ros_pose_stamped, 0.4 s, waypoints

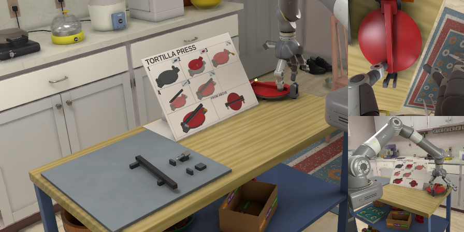R 638 -183 53, 1 -1 -100, 34 -94 2, 94, tips 0 -61 176, 30 123 159, 0 57 178, -30 124 158. Camera -687 1150 734, 79 -47 -40, -54 -84 -8
pose: {position: {x: 0.6377, y: -0.1828, z: 0.0533}, orientation: {x: 0.985, y: 0.172, z: 0.004, w: 0.008}}
gripper: {position: 0.0940}
thumb: {thumb_x: 0.0000, thumb_y: -0.0606, thumb_z: 0.1758}
index: {index_x: 0.0303, index_y: 0.1229, index_z: 0.1587}
middle: {middle_x: 0.0000, middle_y: 0.0567, middle_z: 0.1784}
ring: {ring_x: -0.0303, ring_y: 0.1236, ring_z: 0.1581}

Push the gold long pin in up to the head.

pose: {position: {x: 0.6331, y: -0.1724, z: 0.0680}, orientation: {x: 0.985, y: 0.172, z: 0.004, w: 0.008}}
gripper: {position: 0.0827}
thumb: {thumb_x: 0.0000, thumb_y: -0.0612, thumb_z: 0.1758}
index: {index_x: 0.0303, index_y: 0.1253, index_z: 0.1563}
middle: {middle_x: 0.0000, middle_y: 0.0451, middle_z: 0.1754}
ring: {ring_x: -0.0303, ring_y: 0.1253, ring_z: 0.1569}
